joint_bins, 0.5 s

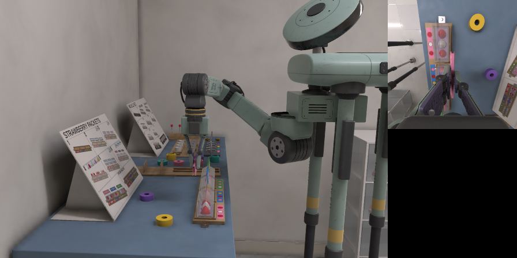R joints 57 112 -64 128 124 -96 -13, 536 83 150, 0 0 -100, 100 1 0, 6. Torso joints 593. Base. Camera 468 1220 447, 6 -98 -16, -100 -6 1

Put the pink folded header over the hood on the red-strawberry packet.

90 121 129 139 123 128 175 0 129 128 128 128
